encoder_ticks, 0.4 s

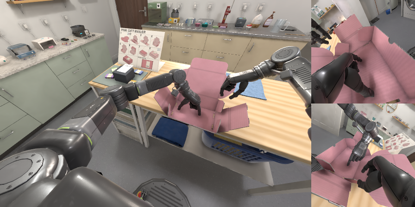R joints 90 17 -71 34 116 -92 -68, 595 -120 978, -17 9 -98, 1 100 9, 14, tips 15 26 123, 16 67 124, 6 43 74, -10 40 65, -21 39 59. L joints 73 22 -70 71 97 -70 -45, 525 25 863, -8 -1 -100, -5 100 -1, 71, tips 15 13 122, 15 -103 124, 6 -43 74, -10 -40 66, -22 -39 59. Torso joints 265. Base. Head 24 44. Camera 97 33 1354, 61 29 -74, 41 -91 -3
3070,2245,1235,2439,3371,1004,1278,14,15,26,123,16,67,124,6,43,74,-10,40,65,-21,39,59,2876,2301,1255,2853,3153,1247,1533,71,15,13,122,15,-103,124,6,-43,74,-10,-40,66,-22,-39,59,265,0,0,2048,2322,2549

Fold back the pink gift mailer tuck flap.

3016,2238,1243,2423,3350,1035,1235,16,15,28,124,15,67,125,6,43,74,-10,40,66,-21,39,60,2867,2301,1252,2847,3150,1250,1526,56,14,8,123,15,-91,127,6,-44,74,-10,-40,66,-21,-39,59,265,0,0,2048,2322,2549
